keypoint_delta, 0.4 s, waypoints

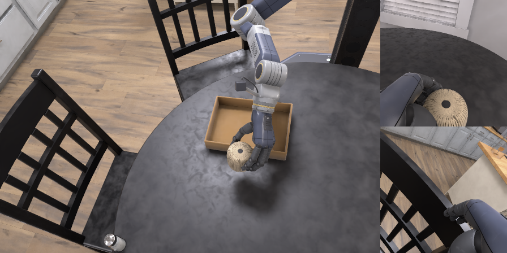R 35 633 1219, -4 100 -5, -56 2 83, 96, tips 15 -12 123, 21 106 124, 4 106 125, -13 107 122, -28 104 102. L 4 772 392, -63 74 -23, -35 0 94, 65, tips 15 -11 125, 21 -90 126, 4 -92 125, -12 -86 122, -27 -87 110. Camera 894, -15 83 54, 98 18 0

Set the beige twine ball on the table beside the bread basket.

R500500500500500501500500501 L480537426503497476498497507t502461490i499525498m501516498r500505500
